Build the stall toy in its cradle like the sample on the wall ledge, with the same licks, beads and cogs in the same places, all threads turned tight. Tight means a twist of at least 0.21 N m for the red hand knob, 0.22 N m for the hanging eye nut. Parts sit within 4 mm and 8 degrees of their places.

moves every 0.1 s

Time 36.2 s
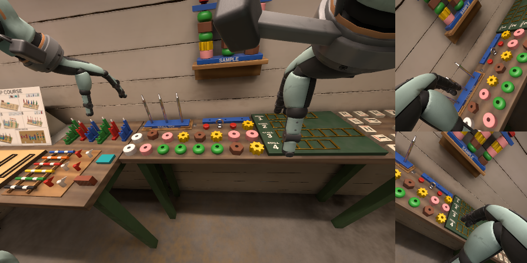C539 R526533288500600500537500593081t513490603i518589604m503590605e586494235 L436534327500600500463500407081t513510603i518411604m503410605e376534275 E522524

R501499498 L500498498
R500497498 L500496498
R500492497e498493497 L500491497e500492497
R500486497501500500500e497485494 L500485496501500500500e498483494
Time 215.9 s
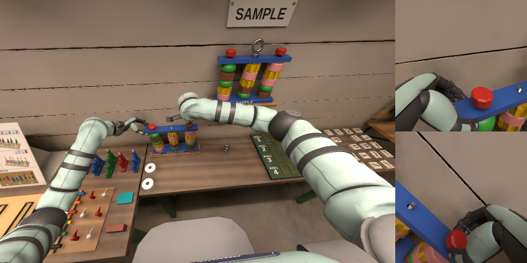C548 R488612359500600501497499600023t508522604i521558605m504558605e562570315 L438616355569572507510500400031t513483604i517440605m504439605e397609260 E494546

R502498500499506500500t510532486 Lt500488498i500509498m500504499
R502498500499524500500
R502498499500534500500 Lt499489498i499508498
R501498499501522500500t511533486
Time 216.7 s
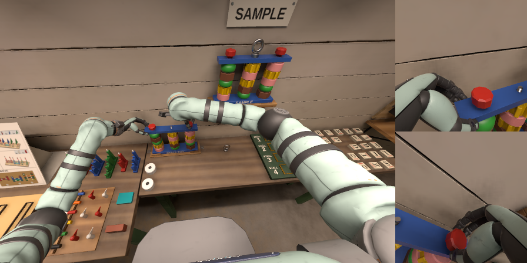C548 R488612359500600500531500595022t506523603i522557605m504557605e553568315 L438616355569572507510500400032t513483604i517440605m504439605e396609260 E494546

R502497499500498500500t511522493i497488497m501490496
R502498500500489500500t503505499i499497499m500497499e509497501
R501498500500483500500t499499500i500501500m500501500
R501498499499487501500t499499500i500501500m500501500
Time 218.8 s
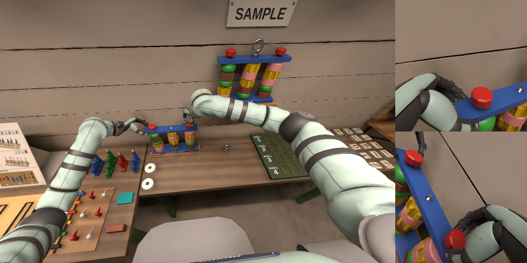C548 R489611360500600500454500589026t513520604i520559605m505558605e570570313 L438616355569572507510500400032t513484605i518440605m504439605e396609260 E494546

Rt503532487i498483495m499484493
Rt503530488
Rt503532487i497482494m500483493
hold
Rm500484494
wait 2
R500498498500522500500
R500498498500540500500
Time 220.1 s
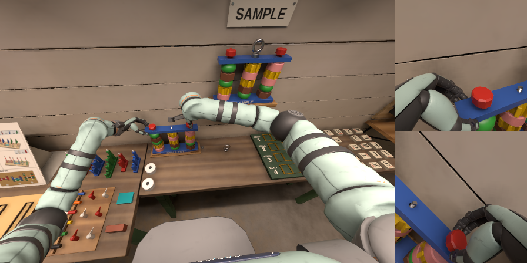C548 R489612359500600500492500600023t506522603i521557605m505557605e563570315 L438616355569572507510500400032t513484605i518440605m504439605e397609260 E494546

R502497499500502499500
R501498499500506500500
R501498499500509500500t513531486i496482494
hold
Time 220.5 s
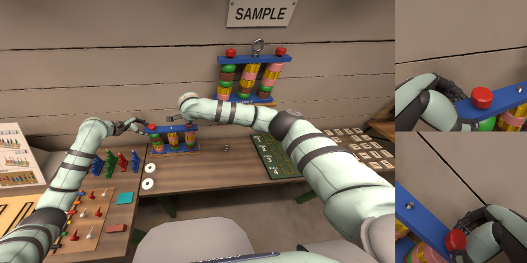C548 R489612359500600500499500600022t506522603i521557605m505557605e561569315 L438616355569572507510500400032t513484605i518440605m504439605e396609260 E494546

hold
Rt515531486
hold
R500497499500500500500t512524491i497486496m500488495
R500497499499491500500t504509499i499495499m500496499
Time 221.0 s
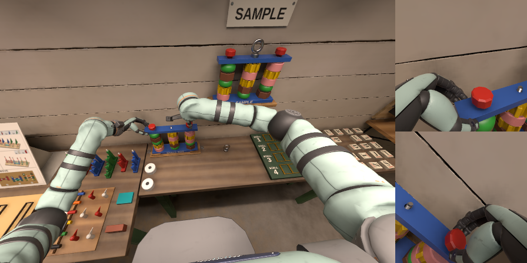C548 R489612359500600500497500600023t507522603i521557605m505557605e561569315 L438616355569572507510500400032t513484605i518440605m504439605e396609260 E494546

R500497499499483500500t500499500i500501500m500501500
R500498498500487500500i500501500
R500498498500491500500t499499500i500501500m500502500
R500499498500478500500i500502500m500502500
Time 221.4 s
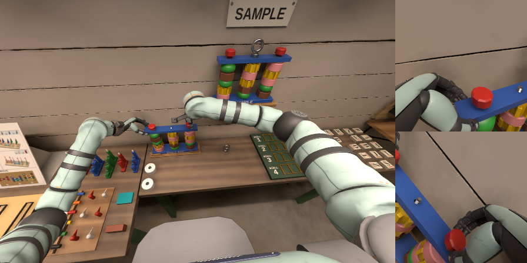C548 R488611359500600500475500597028t507519604i521560605m505559606e565570314 L438616355569572507510500400031t513484605i518440605m504439605e396609260 E494546

R500499499500466500500t500495500i500505500m500505500
R502498499500475500500t503494500i499507499m500507499
R502498499t505496500i499504499
R500498499500498501500i499500500m500502500
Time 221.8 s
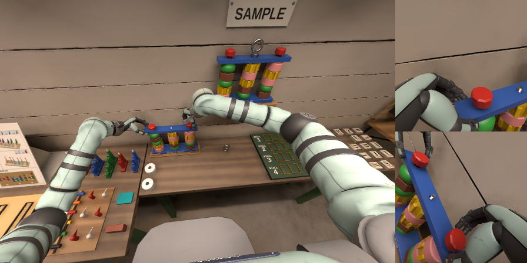C548 R488611359500600500448500585039t510514604i520566605m505566605e570571313 L438616355569572507510500400031t513484605i518440605m504439605e396609260 E494546

Rt503500500
Rm500499500
Rt501503500i500498500m500498500
Rt501508500i500493500m500492500
Rt501511500i500488500m500488500
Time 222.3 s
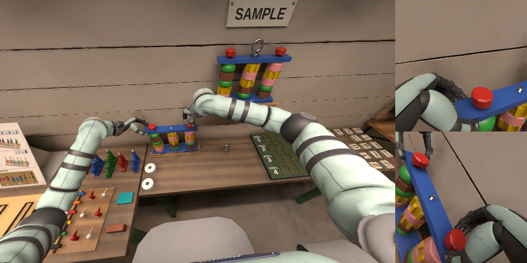C548 R489611359500600500448500585030t512518604i520560605m505561605e571571313 L438616355569572507510500400031t513484605i518440605m504439605e396609260 E494546

Rt501503500i500496500m500496500
Rt501511498i499496499m500497498
Rt502524492i498490496m500491495
Rt504532487i498485495m500487494
hold
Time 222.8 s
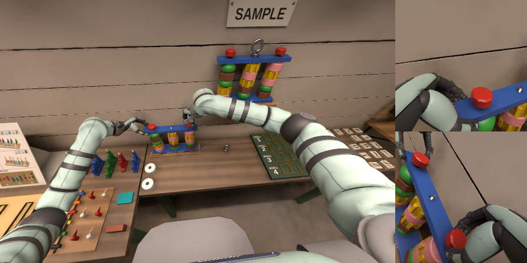C548 R489611359500600500448500585025t513521604i520559605m506559605e571571313 L438616355569572507510500400031t513484605i518440605m504439605e396609260 E494546

Rt503532487i498482495m499484494
hold
Rt503532486
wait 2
R501499499500522499500
R501498499500541500500
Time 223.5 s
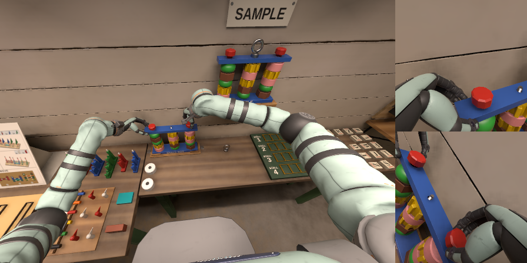C548 R488611359500600499459501591024t511522604i521558605m504558605e568570314 L438616355569572507510500400031t513484605i518440605m504439605e396609260 E494546

R500498499501530500500
R501498500501512500500
R502498500500503500500t512531487
hold
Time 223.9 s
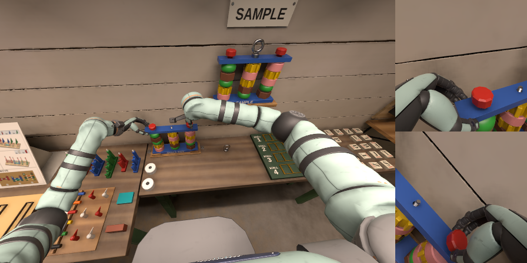C548 R488612359500600500485500599022t505522603i522556605m505558605e564570314 L439616355569572507510500400031t513484605i518440605m504439605e397609260 E494546

R503498500500501499500t514532486
R503498500500506499500
R502498500500510500500
R502498500500507500500t515532486i495484494 Lt499489498i499508498m501504499
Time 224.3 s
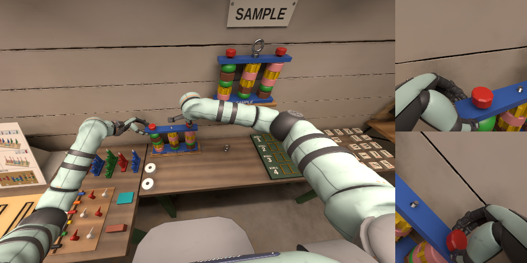C548 R488612359500600501492499600022t505522603i522556605m505558605e563570315 L438616355569572507510500400031t513483605i518440605m504439605e397609260 E494546

hold
Rt517532486
hold
R503498499499502500500
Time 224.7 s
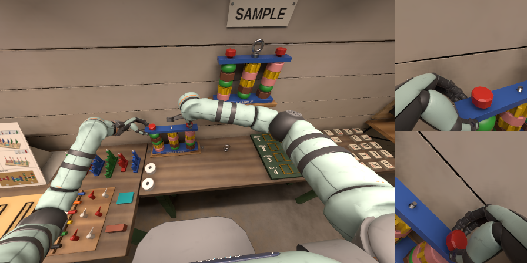C548 R488612359500600501494499600023t507522604i522557605m505558605e562570315 L438616355569572507510500400032t513484605i518440605m505439605e397609260 E494546

R503498499499505500500t517533485 Lt499488498i499509498
R502498500500508500500
hold
R502498499500503499500
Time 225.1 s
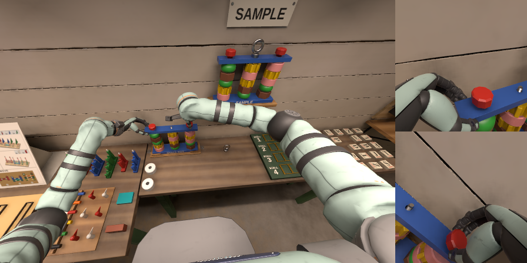C548 R488612359500600500500500600023t508522604i522557605m505558605e561570315 L438616355569572507510500400031t513483605i517440605m505439605e397609260 E494546

Rt517533484i495482493
hold
Rt513526490i497486496m500489496 Lt499491498i500506499m500503499
Rt505509498i499495499m500496499 Lt500497500i500502500m500501500
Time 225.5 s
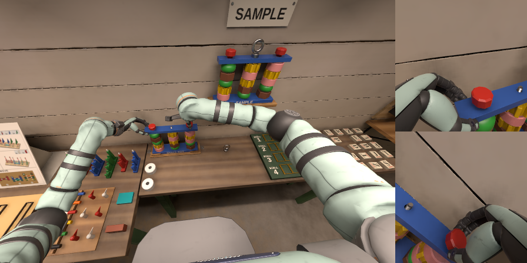C548 R489612359500600500501500600023t510522604i520558605m505557605e561570315 L438616355569572507510500400032t513484605i517440605m504439605e396609260 E494546

Rt498500500i501499500m500502500 Lt500501500i500499500m500499500
Rt498499500i501500500m500503500 Lt500501500i500499500m500499500
Rt499499500i501501500m500503500 Lt500502500i500498500m500498500
R500498499t500499500i500501500m500503500 Lt500502500i500498500m500497500
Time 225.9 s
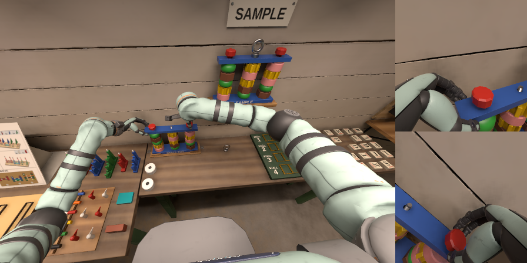C548 R489611359501600500502500600028t508519604i522560606m505560605e561569315 L438616355569572507510500400035t513486605i517438605m504437605e396609260 E494546

R501498499t501494499i500505499m500505500 Lt500505500i500495500m500494500
Rt503490500i499508500m500508501 Lt500504500
Rt504492500i499506500m501505500 Lm499497500
Rt503497501 Li500498500
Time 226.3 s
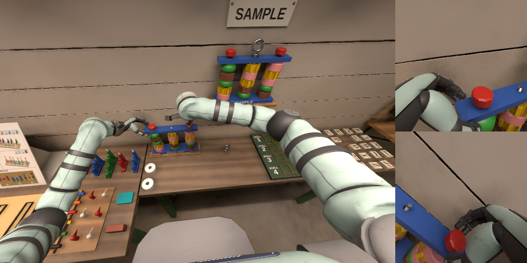C548 R489611360500600500502500600043t510511604i521567605m505567605e560569315 L438616355569572507510500400045t513490605i518433605m504432605e396609260 E494546

Ri499501500 L499497499
Rt501501500i499500500 L491488498
R501498499t501501500 L481477497
R501497499 L474469496
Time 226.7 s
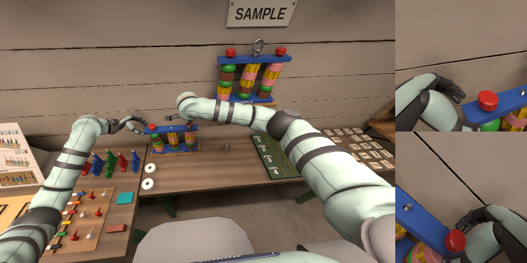C548 R489611359500600500502500600043t512511604i520567605m506567605e560569315 L434612354569572507510500400045t513490605i518432605m504432605e393606259 E494546

R501495498 L470467496
R501486498 L474471496
R500478499 L482478497
R499480498500499500500 L491487498
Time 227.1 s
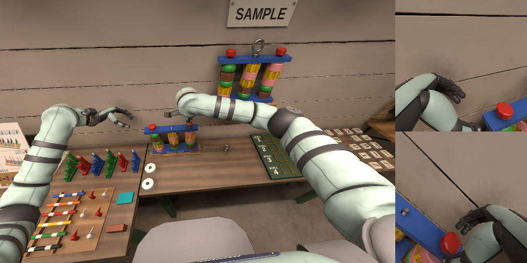C548 R489606359501600500502500600043t512512604i520567605m506567605e561567316 L423600353569572507510500400045t513490605i518432605m504432605e386599260 E494546

R497485497500498501500
R493488496500495501500
R487490493500491500500
R483492492500489500500
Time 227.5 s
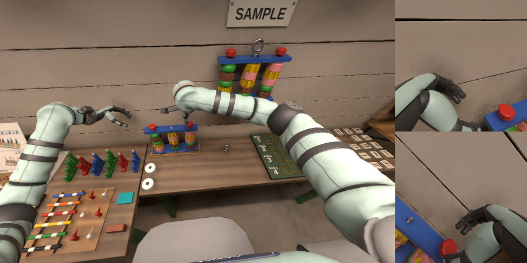C548 R485601358500600500494500600043t512512604i520567605m506567605e559564316 L422599353569572507510500400045t513490605i518432605m504432605e385598260 E494546

R482492492500489500500
R480493493500488500500
R479494494500487500500
R478495494500486501500
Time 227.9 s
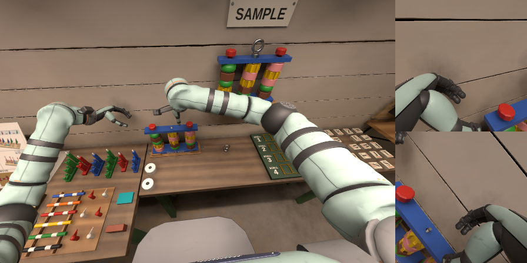C548 R475599355501600500475500597043t512512604i520567605m506567605e554564316 L422599353569572507510500400045t513490605i518432605m504432605e385598260 E494546

R478497495500486501500
R477498496500486500500
R477498497500486500500
R477499498500486501500
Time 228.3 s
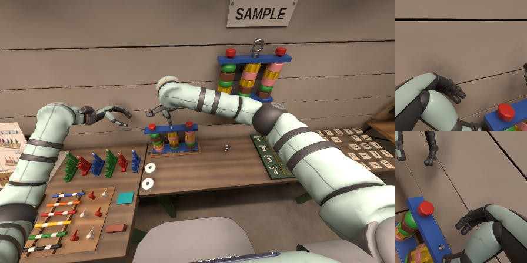C548 R465598354501600500455501589043t512512604i520567605m506567605e547564316 L422599353569572507510500400045t513490605i518432605m504432605e385598260 E494546

R478500498501486501500
R479502499501486500500
R479504499500487500500
R480506500500488501500
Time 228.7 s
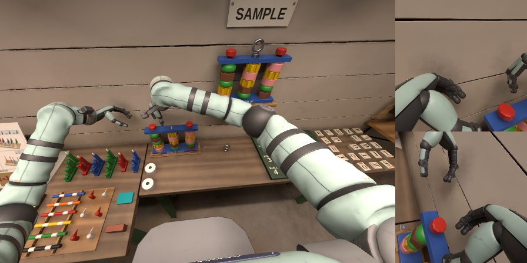C548 R455600354501600500438501578043t512512604i520567605m506567605e540565314 L422599353569572507510500400045t513490605i518432605m504432605e385598260 E494546

R482507501500488501500
R485508501501489501500
R487509501501491501500
R492509501500494500500
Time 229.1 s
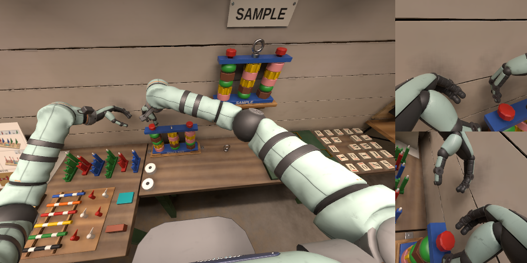C548 R447604355500600500426500567043t512512604i520567605m506567605e533567312 L422599353569572507510500400045t513490605i518432605m504432605e385598260 E494546

R496510500500496500500
R499513499
R501515499
R501509498
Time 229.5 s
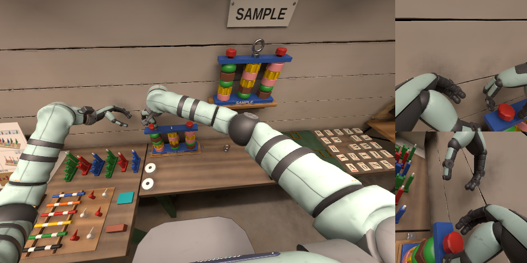C548 R446611355500600500423500564043t512512604i520567605m506567605e531570311 L422599353569572507510500400045t513490605i518432605m504432605e385598260 E494546

hold
hold
hold
R503498499t500506500i500494500m500495500
Rt500511500i500489500m500489500
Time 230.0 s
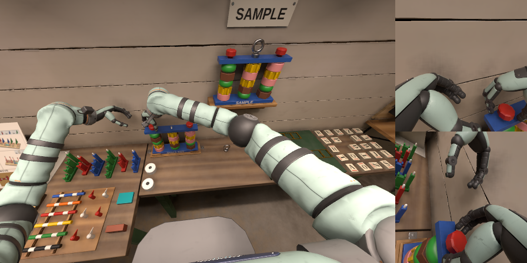C548 R446611355500600500423500564041t512513604i520566605m506566605e532570311 L422599353569572507510500400045t513490605i518432605m504432605e385598260 E494546

Rt500512500i500488500m500488500
Rt500510500i500494500m500490500
Rt501505499i499497499m500498499
R502499498t502518494i498491497m499492496
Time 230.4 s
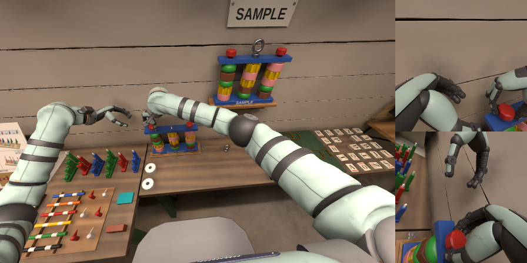C548 R446611355500600500423500564027t512519605i520558606m506559606e532570311 L422599353569572507510500400045t513490605i518432605m504432605e385598260 E494546

Rt504530488i498485495m499486493
Rt504533486i498483494m499484493
Rt504533486i498482494m499482493
hold
hold
R502497499
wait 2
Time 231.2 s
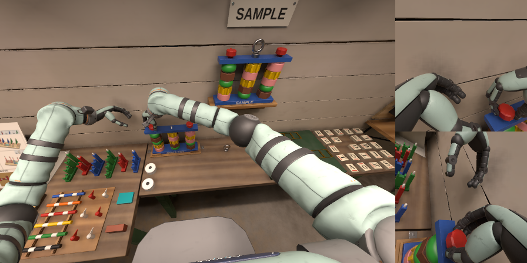C548 R446612355500600500423500564024t513521604i521557605m505558605e532570311 L422599353569572507510500400045t513490605i518432605m504432605e386598260 E494546

R502498499500523500500
R502498499500541500500
R502497498501530500500
R501497498501511500500
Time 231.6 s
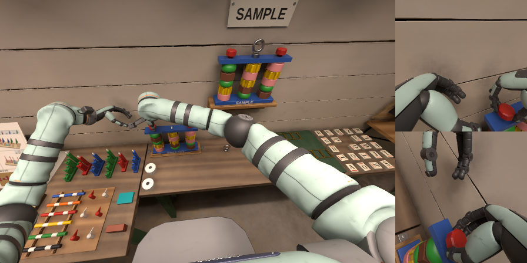C548 R446612355500600501454500589023t512521604i521557605m504558605e528569310 L422599353569572507510500400045t513490605i518432605m504432605e386598260 E494546

R502497499
Rt504530488i496484495m501484494
Rt503523492i497487496m501488495
Rt503527490i497485495m500486494
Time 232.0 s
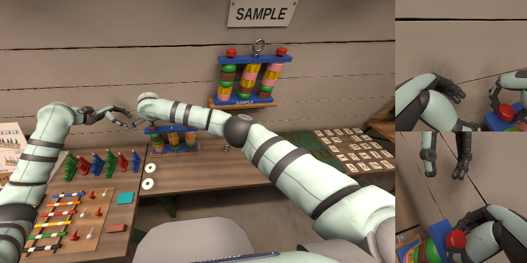C548 R446612355500600501455500589024t512521604i521557605m506559605e528569309 L422599353569572507510500400045t513490605i518432605m504432605e386598260 E494546

R502497499499508500500t504531487i497482494m499483493e493495498
R502497499499521500500t504533486
R502498498500530500500e476489491
R502498498500533500500i496482494e471481489
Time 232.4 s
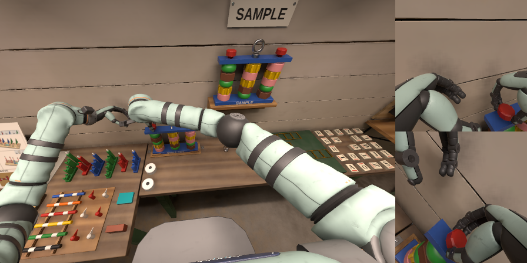C548 R446612355500600500486500599024t511521604i521557605m505558605e522567308 L422599353569572507510500400045t513490605i518432605m504432605e386598260 E494546

R502497498500526500500e474482490
R502497498501513500500
hold
hold
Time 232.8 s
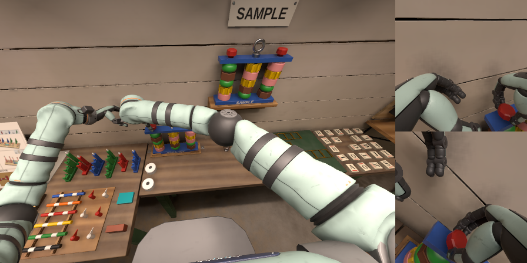C548 R446611355500600501504499600024t510521604i520557605m505558605e517562305 L422599353569572507510500400045t513490605i518432605m504432605e386598260 E494546

hold
R503497499499493500500t503518495i499490498m500491497e505495503
R503497499499487500500t499500500i500499500m500499500e512492507
R503497498500489500500t499499500i500501500m500501500
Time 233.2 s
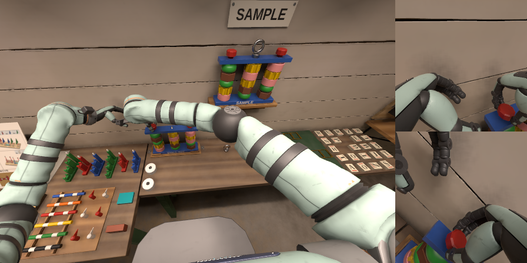C548 R446612355500600500492500600027t511519605i521558606m504559606e519561307 L422599353569572507510500400045t513490605i518432605m504432605e386598260 E494546

R502498498500491500500t499499500i499502500m500502500
R501498499499476500500t499499499i499501499
R501498499499458500500t499498500i499502500m500502500
R502499499500450500500t500493500i500506500m500506500
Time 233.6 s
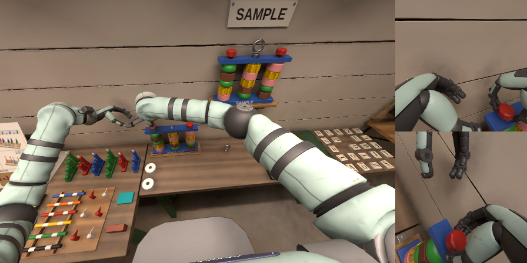C548 R446611355501600499450501587032t510517604i520561606m504562606e527562311 L422599353569572507510500400045t513490605i518432605m504432605e386598260 E494546

R502499498500449501500t501495500i500506500m501504500
R502498499500449501500t502497500i500503500
R501497499500452501500t502500500
R500498499500470501500i500499500
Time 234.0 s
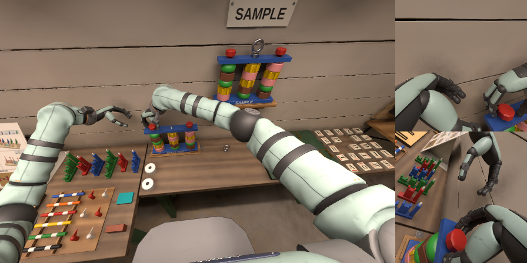C548 R446611355500600500406500534039t512513604i520565606m505565606e532566312 L422599353569572507510500400045t513490605i518432605m504432605e385598259 E494546

R500499498500489501500
hold
hold
hold
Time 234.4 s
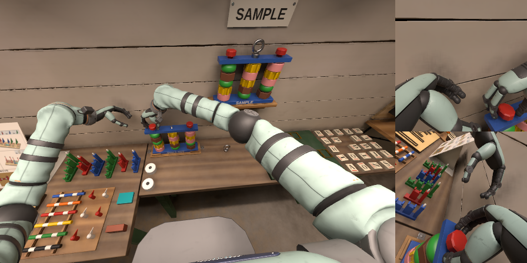C548 R446611355500600500404500530039t512514605i520565606m505565606e531567311 L422599353569572507510500400045t513490605i518432605m504432605e385598260 E494546

R502498499
Rt500506500i500494500m500494500
Rt500511500i500488500m500488500
Rt500512500i500489500m500488500
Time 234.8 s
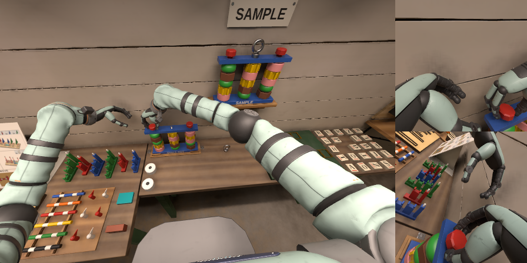C548 R446611355500600500405500530027t512519605i520558606m505559607e531567311 L422599353569572507510500400045t513490605i518432605m504432605e385598260 E494546

Rt501507499i499497499m500497498
Rt502519494i498493497m499492495
Rt504531487i498487495m499486493
Rt503529488
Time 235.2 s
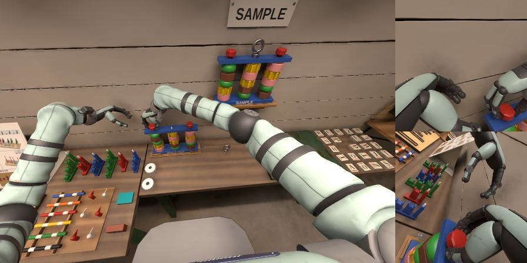C548 R446612355500600500405500530024t513522604i520558605m505559605e531567311 L422599353569572507510500400045t513490605i518432605m504432605e385598260 E494546

Rt502522492i499489497m500488495
hold
hold
R501497499500514500500t502524491
R502497499500529500500i498489496
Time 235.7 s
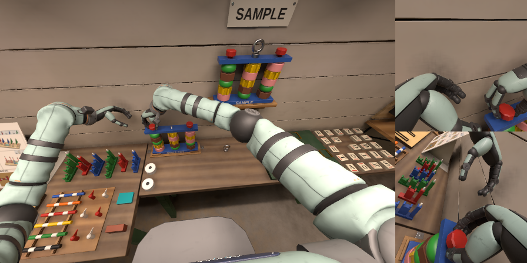C548 R446612355500600500410500543024t511521604i521557605m505559605e532567312 L422599353569572507510500400045t513490605i518432605m504432605e385598259 E494546

R502497499500534500500t503526490i497488496m500487495
R502497499501532500500t505526490e495486502
R502497500501521500500t507529488i497486496m499484494
Rt509529488
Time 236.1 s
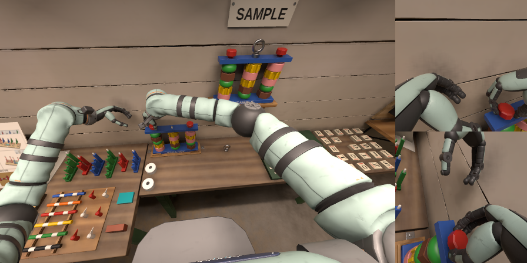C548 R446612355500600501432499573024t508522604i521557605m505560605e533562313 L422599353569572507510500400045t513490605i518432605m504432605e386598260 E494546

Ri497486495
hold
R502497499499503500500
R502497499499515500500
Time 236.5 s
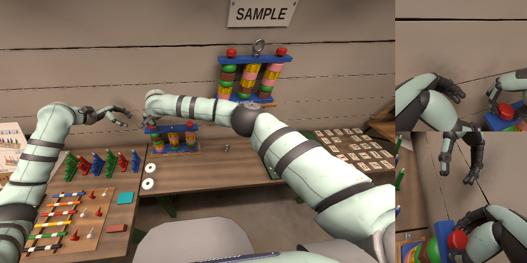C548 R446612355500600500435500576023t509522604i521557605m505560605e532562313 L422599353569572507510500400045t513490605i518432605m504432605e386598260 E494546

R502497499500526500500t510529487
R503497499500520500500
R503497499500508500500
R503496500t512529488i496485495
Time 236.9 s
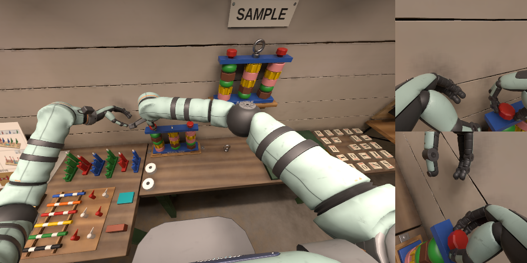C548 R446612355500600500453500588023t508522603i521557605m505560605e530561312 L422599353569572507510500400045t513490605i518432605m504432605e386598260 E494546

hold
R503497500500503500500
R503497500500512500500t513529487
R502496499500519500500
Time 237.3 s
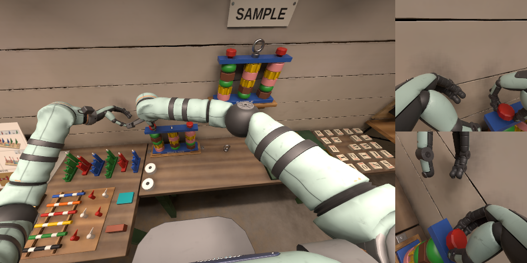C548 R446612355500600500462500593024t509522604i520558605m505558605e528560311 L422599353569572507510500400045t513490605i518432605m504432605e385598260 E494546

R501497498500514500500
R501497498500506500500
Rt514530487m500486494
hold
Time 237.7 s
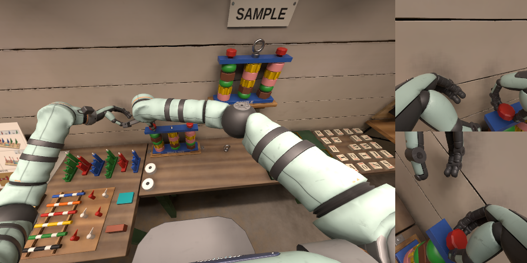C548 R446612355500600500470499595023t508522603i520558605m505558605e525560310 L422599353569572507510500400045t513490605i518432605m504432605e386598259 E494546

hold
hold
R501496498
Rt515530487
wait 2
Rt509516496i498492498m499493498
Rt499500500i500499500m500499500
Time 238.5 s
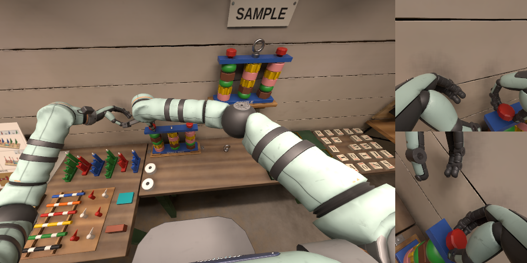C548 R446612355500600500470500595025t509521604i520558605m505559605e525560310 L422599353569572507510500400045t513490605i518432605m504432605e385598259 E494546

Rt500499500i500501500m500501500
Rt500499500i500501500m500501500
Rt501499500i500502500m500502500
Rt501498500i500502500m500502500
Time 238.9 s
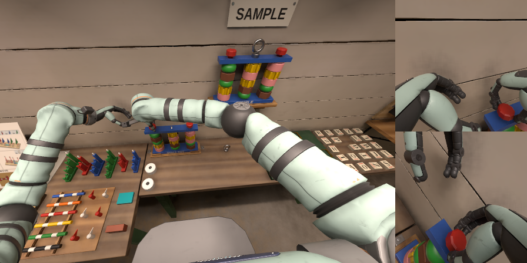C548 R446611355500600500471500596030t508519604i520561605m505561606e525560310 L422599353569572507510500400045t513490605i518432605m504432605e385598260 E494546

Rt503493500i500506500m500506499
Rt503495501i500506500
Rt503497501i500503500m500502500
Ri500499500
